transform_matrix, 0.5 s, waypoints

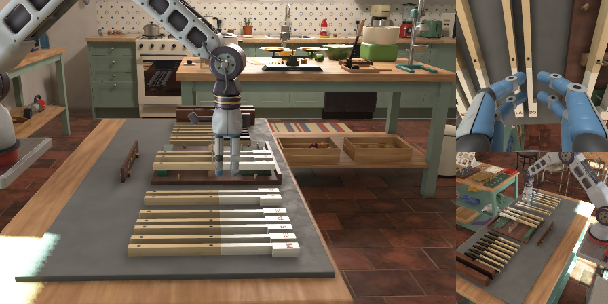R 903 -118 907, -1 0 -100, 1 100 0, 16, tips 18 -16 147, 18 16 146, -18 17 147, -18 -17 146. Base. Camera 866 -1159 1286, 4 95 -31, 100 -4 1
matrix: -1.000 0.007 -0.006 0.903 0.007 1.000 0.005 -0.118 0.006 0.005 -1.000 0.907; gripper: 0.016; thumb: 0.018 -0.016 0.147; index: 0.018 0.016 0.146; middle: -0.018 0.017 0.147; ring: -0.018 -0.017 0.146
base: 0.000 0.000 0.000

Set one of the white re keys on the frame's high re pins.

matrix: -1.000 0.008 -0.005 0.900 0.008 1.000 0.000 -0.234 0.005 0.000 -1.000 0.896; index: 0.018 0.015 0.146; middle: -0.018 0.016 0.147
